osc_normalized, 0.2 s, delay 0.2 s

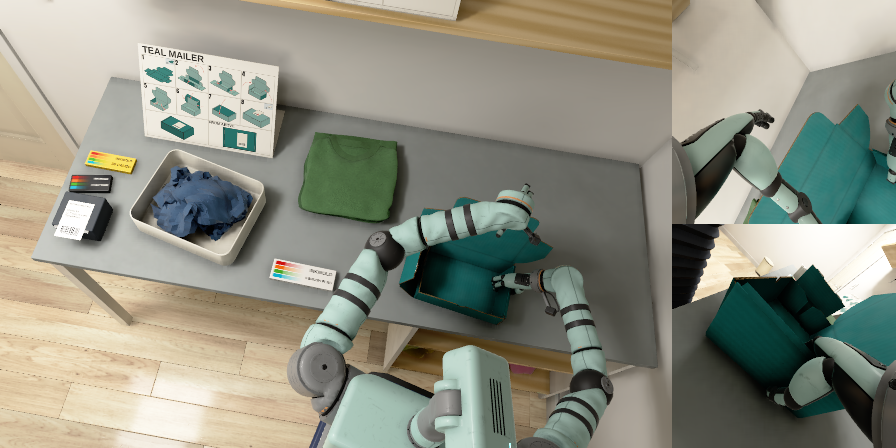R 558 -149 20, 0 10 -100, -6 99 10, 20, tips 13 24 104, 18 55 105, 3 56 106. L 614 -53 323, 2 0 -100, -97 23 -2, 81, tips 12 31 89, 18 -110 90, 3 -111 91. Base. Camera -124 168 1496, 41 13 -90, 39 -92 5

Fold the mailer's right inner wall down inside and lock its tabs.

[0.000, 0.000, 0.000, 0.000, 0.000, 0.000, 0.56, 0.000, 0.000, 0.000, 0.000, 0.000, 0.000, 0.000, 0.000, 0.000, -0.007, -0.019, -0.100, 0.000, 0.000, 0.000, -1.00, 0.000, -0.063, 0.050, -0.001, 0.076, 0.058, 0.000, 0.070, 0.051, 0.000, 0.000, 0.000]
